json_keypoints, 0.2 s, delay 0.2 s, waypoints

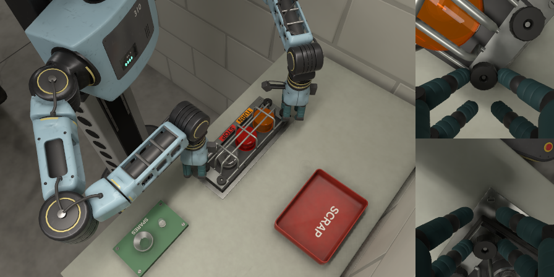R 359 -174 48, 0 0 -100, -32 95 0, 20, tips 19 -18 131, 19 18 131, -19 20 131, -19 -20 131. L 535 82 49, 0 0 -100, -32 95 0, 23, tips 19 19 131, 19 -21 131, -19 -14 131, -19 14 130. Base. Camera 596 -530 927, -24 44 -87, 91 40 -5
{"right": {"points": [359.1, -173.4, 168.3, 365.6, -192.8, 48.3, 353.0, -154.8, 48.2], "thumb": [18.6, -18.2, 131.1], "index": [18.6, 18.1, 130.9], "middle": [-18.6, 20.1, 131.4], "ring": [-18.6, -19.8, 131.2]}, "left": {"points": [535.3, 82.0, 168.6, 528.1, 102.5, 48.6, 541.6, 61.7, 48.5], "thumb": [18.8, 18.5, 131.3], "index": [18.6, -20.7, 131.3], "middle": [-18.6, -14.3, 130.6], "ring": [-18.6, 14.3, 130.4]}, "base": [0.0, 0.0, 0.000]}

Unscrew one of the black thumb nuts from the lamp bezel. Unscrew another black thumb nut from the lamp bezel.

{"right": {"points": [358.8, -170.1, 168.8, 360.8, -188.9, 48.8, 356.6, -152.1, 48.7], "thumb": [18.6, -16.3, 131.2], "index": [18.6, 15.7, 130.4], "middle": [-18.6, 16.5, 130.4], "ring": [-18.6, -15.9, 130.0]}, "left": {"points": [537.2, 78.4, 168.5, 535.1, 92.6, 48.6, 538.4, 64.8, 48.5], "thumb": [18.8, 16.0, 130.8], "index": [18.6, -16.9, 130.3], "middle": [-18.6, -12.3, 130.5], "ring": [-18.6, 13.4, 129.5]}, "base": [0.4, -0.2, 0.000]}
